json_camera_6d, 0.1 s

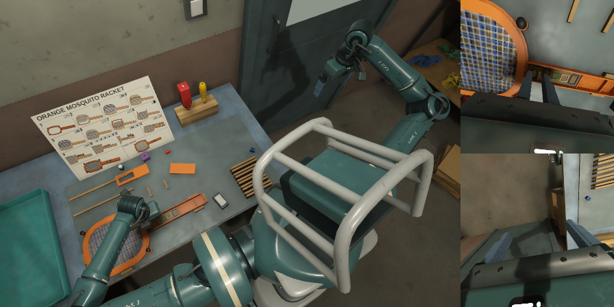R 353 -236 880, -3 45 89, -88 42 -25, 110. L -293 248 909, -3 45 89, 88 -41 24, 20. Base. Camera 989, 3 -46 -89
{"right": {"position": [0.353, -0.236, 0.880], "rotation": [0.483, 0.787, -0.384, -0.875, 0.417, -0.246], "gripper": 0.110}, "left": {"position": [-0.293, 0.248, 0.909], "rotation": [-0.477, -0.789, 0.387, 0.878, -0.413, 0.241], "gripper": 0.020}, "base": [0.000, 0.000, 0.000]}

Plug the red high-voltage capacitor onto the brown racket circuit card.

{"right": {"position": [0.353, -0.236, 0.880], "rotation": [0.483, 0.787, -0.384, -0.875, 0.417, -0.246], "gripper": 0.110}, "left": {"position": [-0.290, 0.209, 0.905], "rotation": [-0.485, -0.786, 0.385, 0.874, -0.420, 0.244], "gripper": 0.035}, "base": [0.000, 0.000, 0.000]}
